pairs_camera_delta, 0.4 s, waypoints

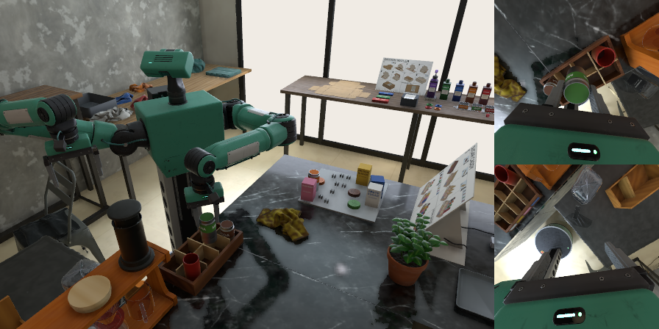R -497 36 1004, 3 87 49, -87 26 -41, 110. L -125 174 1062, 3 86 51, -96 16 -21, 49. Base. Camera 863, -3 -87 -49

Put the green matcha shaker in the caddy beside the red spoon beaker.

R: position x=+1 y=-1 z=+0 | L: position x=-22 y=+7 z=-13 rotation rx=-0.5 ry=+1.3 rz=+0.9 grip=-6 | base forward=+0 left=+0 turn_left=+0.0
